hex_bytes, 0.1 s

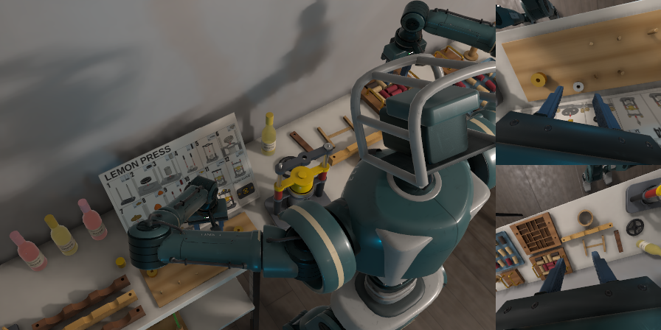R 417 990 1023, 0 100 0, -89 0 -46, 50. L -124 1259 676, 0 100 0, -99 0 -15, 56. Base. Camera 1321, -1 81 58, 100 1 0

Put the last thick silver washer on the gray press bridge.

8008008008008008008BF800800859800800800A37800800800
